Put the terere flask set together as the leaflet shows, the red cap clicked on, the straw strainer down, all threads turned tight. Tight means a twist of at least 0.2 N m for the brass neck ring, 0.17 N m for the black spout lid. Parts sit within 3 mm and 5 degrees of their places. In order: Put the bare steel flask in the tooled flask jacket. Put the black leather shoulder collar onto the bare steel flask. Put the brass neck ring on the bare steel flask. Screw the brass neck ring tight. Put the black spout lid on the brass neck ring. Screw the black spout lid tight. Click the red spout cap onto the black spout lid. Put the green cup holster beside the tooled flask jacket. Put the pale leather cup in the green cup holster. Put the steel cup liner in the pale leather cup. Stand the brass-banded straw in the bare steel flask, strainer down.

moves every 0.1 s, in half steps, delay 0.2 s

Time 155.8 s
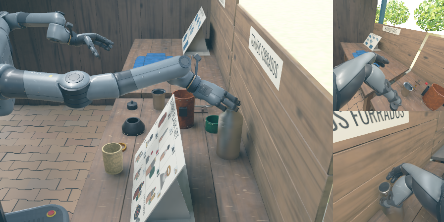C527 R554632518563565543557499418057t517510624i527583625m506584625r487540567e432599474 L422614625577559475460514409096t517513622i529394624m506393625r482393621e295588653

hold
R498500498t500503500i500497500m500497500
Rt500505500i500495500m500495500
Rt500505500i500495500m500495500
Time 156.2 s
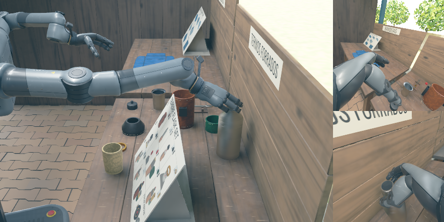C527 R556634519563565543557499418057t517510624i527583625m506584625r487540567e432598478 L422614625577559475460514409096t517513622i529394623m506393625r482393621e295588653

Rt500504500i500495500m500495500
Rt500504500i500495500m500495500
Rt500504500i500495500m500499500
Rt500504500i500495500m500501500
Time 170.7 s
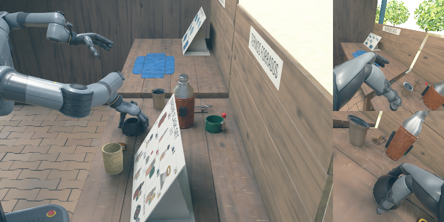C527 R458683566500599510600499508094t516492623i528600625m506603625r483598621e430608473 L422614625577559475460514409096t517513622i529394623m506393625r482393621e295588653

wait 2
R500496500
R500486500
R502456504
R506428508
R512402520e506466504
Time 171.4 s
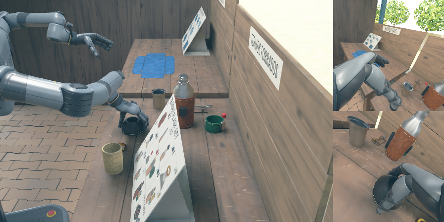C527 R458682566500600510600499508093t516492623i528600625m506603625r483598621e430608473 L422614625577559475460514409096t517513622i529394624m506393625r482393621e295588653

R517388530
R521382536
R523380538
R521380538
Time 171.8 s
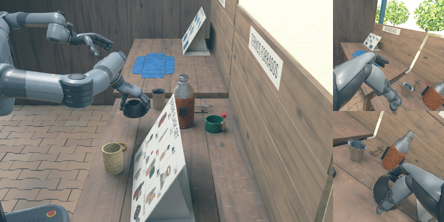C527 R462660571500599510600499507093t516492623i528600625m506603625r483598621e431600474 L422614625577559475460514409096t517513622i529394623m506393625r482393621e295589653

R521380538502498500500
R523382536
R529388537500496500500
R545406537500490500500
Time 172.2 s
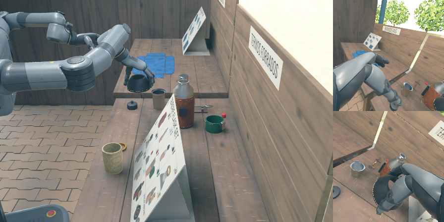C527 R468631580500599510600499508093t516492623i528600625m506603625r483598621e432587483 L422614625577559475460514409096t517513622i529394623m506393625r482393621e295589653

R563430535500484500500
R587462532500476500500t502534503i499483503r500494501
R608490524500470498500
R616512506500474498500
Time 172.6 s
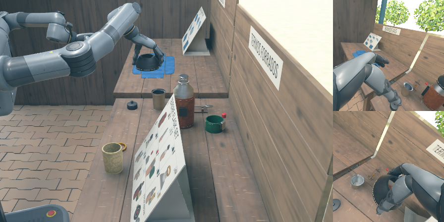C527 R478616587499600509599500517093t516492623i528600625m506603625r483598621e431581490 L422614625577559475460514409096t517513622i529394623m506393625r482393621e295588653

R616524486502482498500
R611532468
R601536460
R565526469
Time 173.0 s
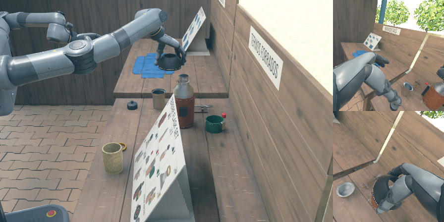C527 R502618587497600508594500533093t516492623i528600625m506603625r483598621e429583501 L422614625577559475460514409096t517513622i529394623m506393625r482393621e295588653

R524512486
hold
hold
hold
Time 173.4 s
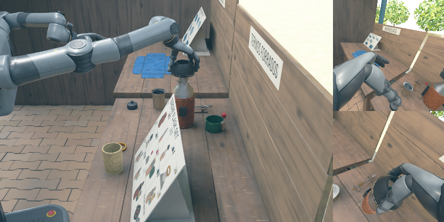C527 R513622582498600509594499533093t516492623i528600625m506603625r483598621e427584508 L422614625577559475460514409096t517513622i529394623m506393625r482393621e295588653

Rt502533503i499482503r500494501
R502502500
hold
R500500502
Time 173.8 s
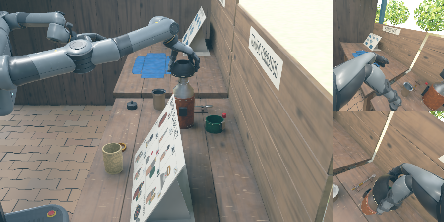C527 R513622582498600509594499533093t517492623i528600625m506603625r483598621e427585508 L422614625577559475460514409096t517513622i529394624m506393625r482393621e295589653

hold
R500500500
hold
R500502498
R502508494
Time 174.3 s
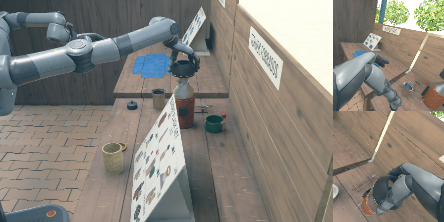C527 R513623582498600509594499533093t517492623i528600625m506603625r483597621e427585509 L422614625577559475460514409096t517513622i529394624m506393625r482393621e295589653

R504514492
R502520494
R500528498
R500536500498500498500
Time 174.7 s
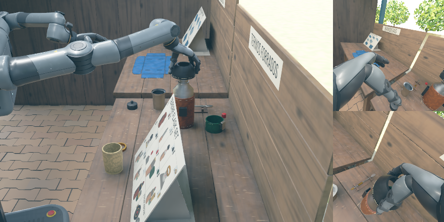C527 R514625581498600509594499533093t517492623i528600625m506603625r483597621e427586508 L422614625577559475460514409096t517513622i529394623m506393625r482393621e295589653

R500542500
R500544498t501532503i499483503r500495501
R502542498
R500540498
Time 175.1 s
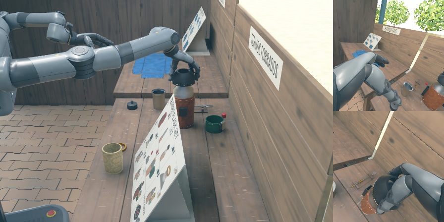C527 R514633581499600508594498533093t517492623i528600625m506603625r483597621e428589506 L422614625577559475460514409096t517513622i529394623m506393625r482393621e295589653

R500534502
R500534500
R500530500
R500526500500500498500
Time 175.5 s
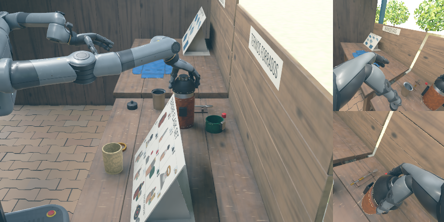C527 R514642581499600508594498533093t517492623i528600625m506603625r483598621e428593506 L422614625577559475460514409096t517513622i529394623m506393625r482393621e295589653

R500520498
R500510498
hold
Rt500532503i499482503r500495500
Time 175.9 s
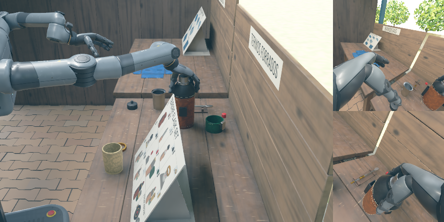C527 R514646580500600508594498533093t517492623i528600625m506603625r483598621e428596505 L422614625577559475460514409096t517513622i529394623m506393625r482393621e295588653

hold
Rt500517503i500490502m500493501r500497500
Rt500502500i500499500m500499500r500500501
Rt500499500i500501500m500501500r500501500
Rt500499500i500502500m500502500r500502500
Rt500499500i500502499m500502500r500502500
